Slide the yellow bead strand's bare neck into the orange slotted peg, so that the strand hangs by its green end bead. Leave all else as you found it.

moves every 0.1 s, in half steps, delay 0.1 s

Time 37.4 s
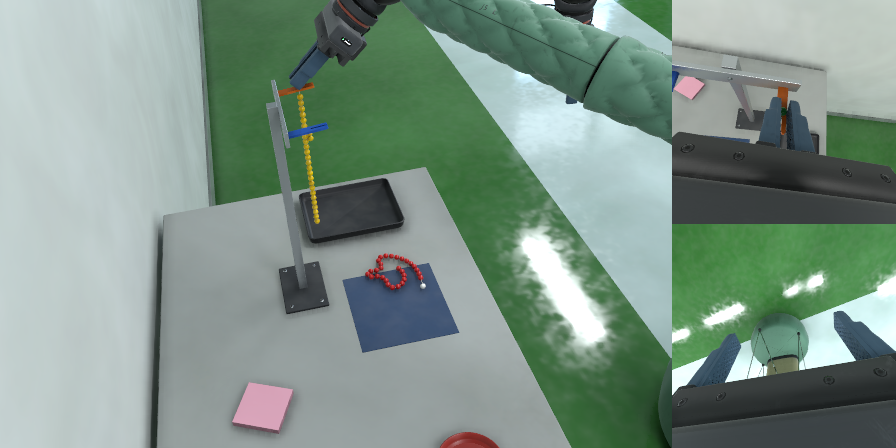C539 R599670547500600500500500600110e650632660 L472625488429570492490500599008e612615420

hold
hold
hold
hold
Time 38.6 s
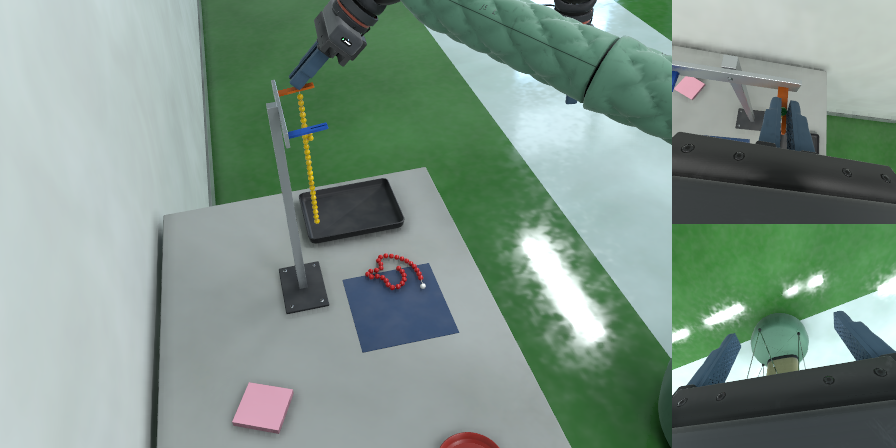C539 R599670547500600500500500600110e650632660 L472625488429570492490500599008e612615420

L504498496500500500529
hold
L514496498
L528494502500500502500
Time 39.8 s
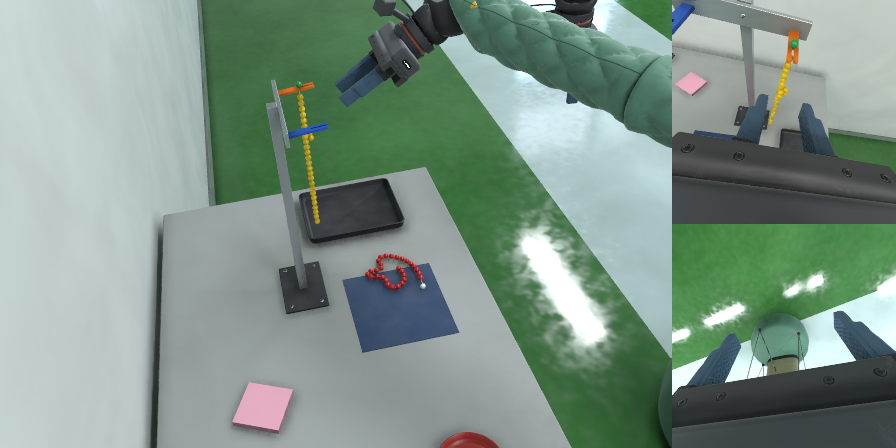C539 R599670547500600500500500600110e650632660 L490633491417555488486500599037e618612401

L478588492496496530500e472558506
L470572492496496524500e474552518
L462554492498498516500e472548528
L456536490498498510500
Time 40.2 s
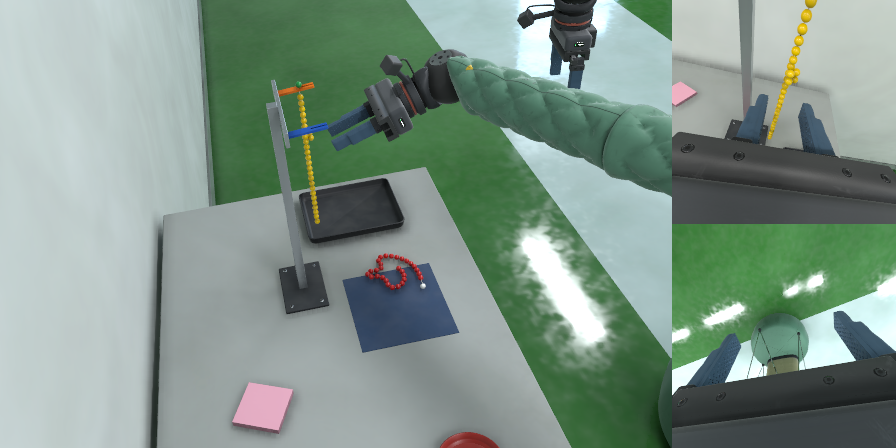C539 R599670547500600500500500600110e650632660 L483655490408535484483500598037e615622400

L456520488
L462512490500500504500
L470504492
L478502492500500500500
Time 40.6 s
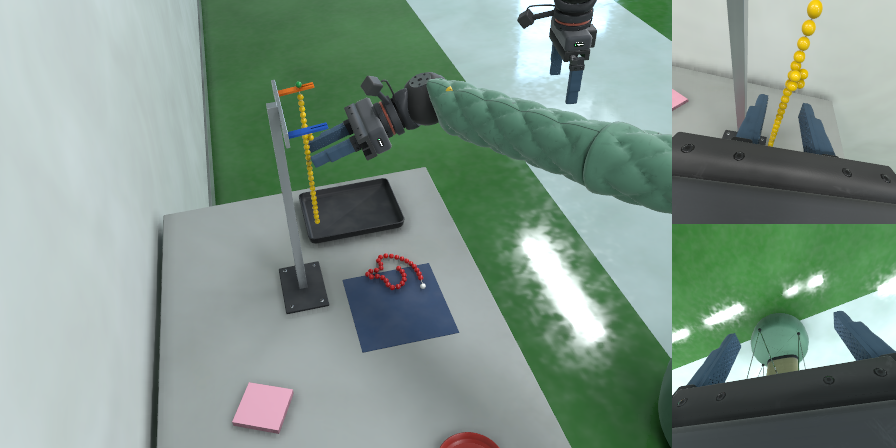C539 R599670547500600500500500600110e650632660 L474660488407531483482500598037e611628403

L488498494e490512524
hold
hold
L504496498500500500469
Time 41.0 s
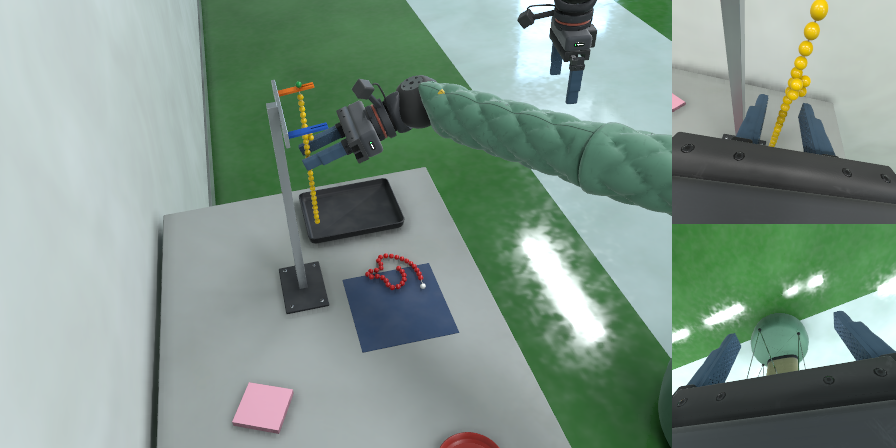C539 R599670547500600500500500600110e650632660 L471660487407531483482500598037e611629405

hold
hold
hold
hold
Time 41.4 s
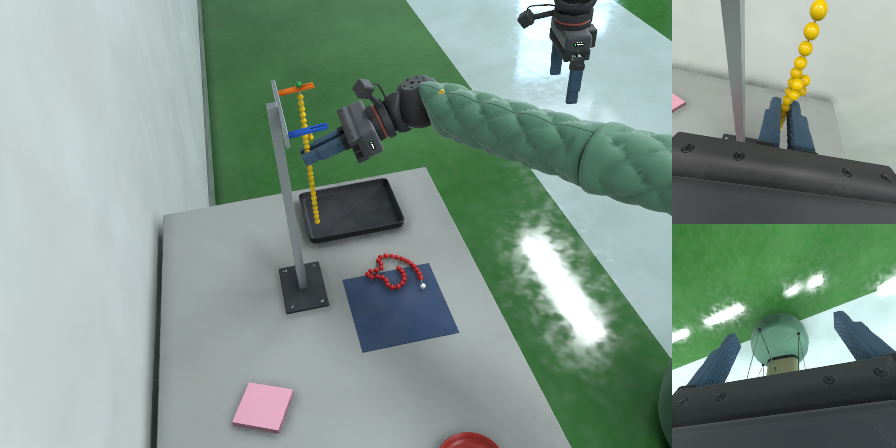C539 R599670547500600500500500600110e650632660 L471660487407532483482500598009e611628405

hold
L502496498500500500497
L502496496500500500497
hold
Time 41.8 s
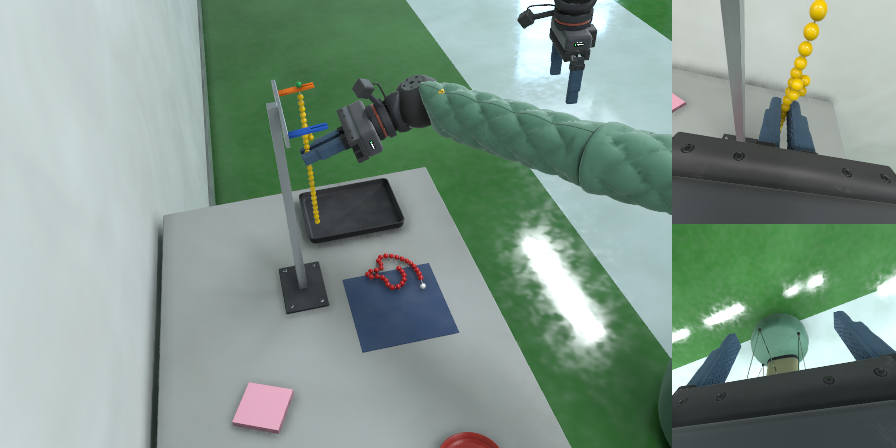C539 R599670547500600500500500600110e650632660 L471660487407532483482500598009e611628405

hold
hold
hold
hold
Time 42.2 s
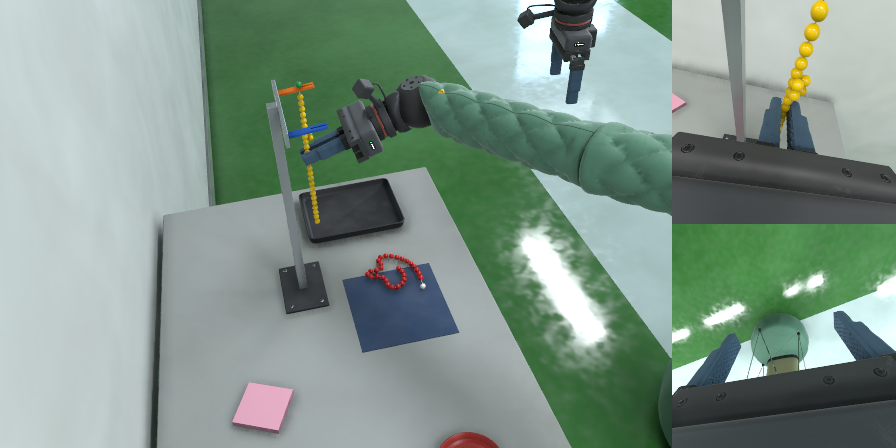C539 R599670547500600500500500600110e650632660 L471660487407532483482500598009e611628405

hold
hold
L502496500
hold
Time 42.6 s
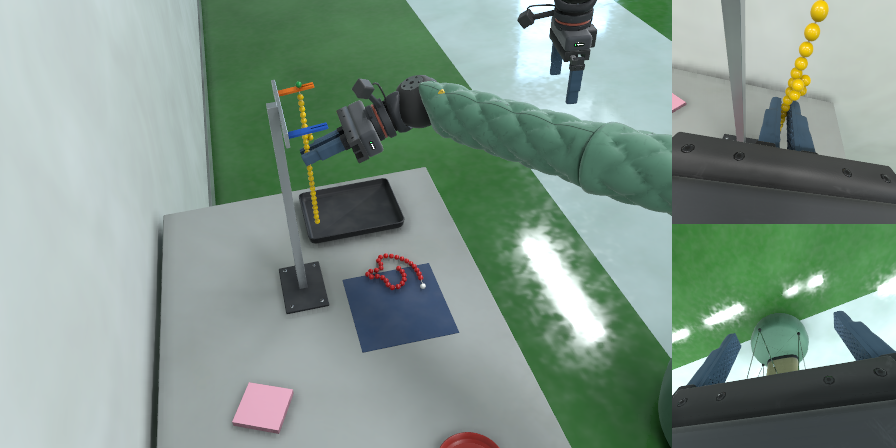C539 R599670547500600500500500600110e650632660 L471660487407532483482500598009e611628405

hold
hold
hold
hold
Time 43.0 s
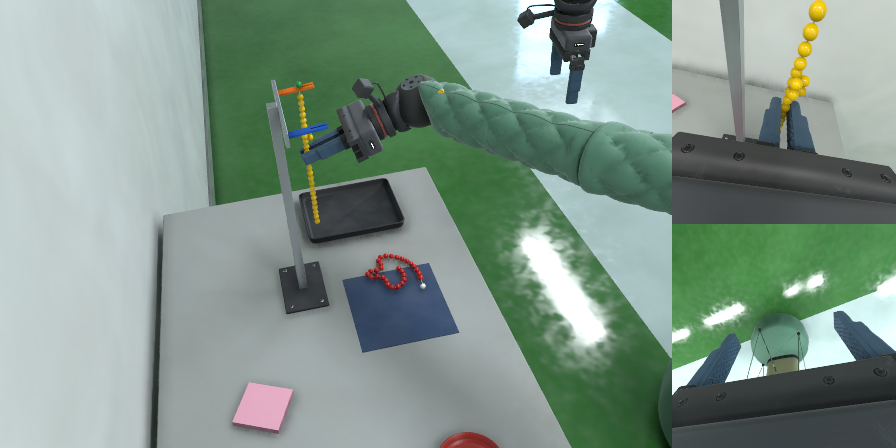C539 R599670547500600500500500600110e650632660 L471660487407532483482500598009e610628405

hold
L502498498
L502502498
L504504498
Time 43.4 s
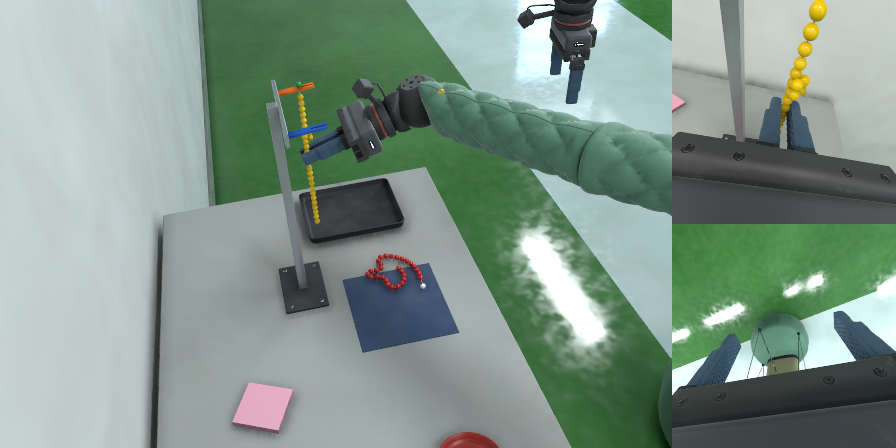C539 R599670547500600500500500600110e650632660 L471660487407532483482500598009e610629405

L504506498
L502506498
L502508498
L502508498
